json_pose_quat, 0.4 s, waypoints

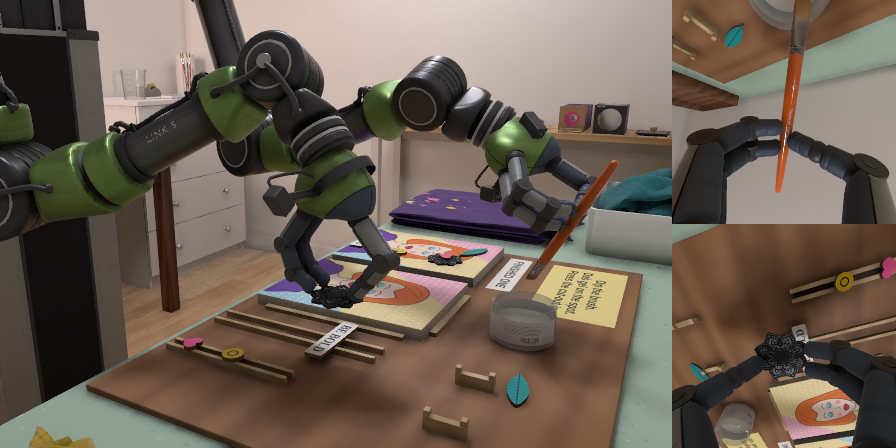R 517 -81 871, 0 0 -100, -98 18 0, 38, tips 0 -28 130, 12 27 130, -12 27 130. L 726 63 945, 65 -50 -57, 61 79 0, 4, tips 0 11 127, 12 -10 130, -12 -10 130. Base. Camera 807 -587 1101, -48 84 -25, 87 50 0
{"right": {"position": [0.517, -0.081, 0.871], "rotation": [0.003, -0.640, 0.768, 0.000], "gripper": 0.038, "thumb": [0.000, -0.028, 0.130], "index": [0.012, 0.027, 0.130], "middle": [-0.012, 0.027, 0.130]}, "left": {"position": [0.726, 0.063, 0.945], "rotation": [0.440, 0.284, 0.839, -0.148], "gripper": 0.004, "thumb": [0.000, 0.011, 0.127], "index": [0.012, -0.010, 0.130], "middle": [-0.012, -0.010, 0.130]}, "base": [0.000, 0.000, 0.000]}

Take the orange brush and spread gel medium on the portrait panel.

{"right": {"position": [0.517, -0.080, 0.871], "rotation": [0.002, -0.640, 0.768, 0.000], "gripper": 0.023, "thumb": [0.000, -0.017, 0.125], "index": [0.012, 0.020, 0.128], "middle": [-0.012, 0.019, 0.127]}, "left": {"position": [0.723, 0.057, 0.947], "rotation": [0.461, 0.269, 0.832, -0.150], "gripper": 0.000, "thumb": [0.000, 0.006, 0.124], "index": [0.012, -0.003, 0.125], "middle": [-0.012, -0.003, 0.126]}}
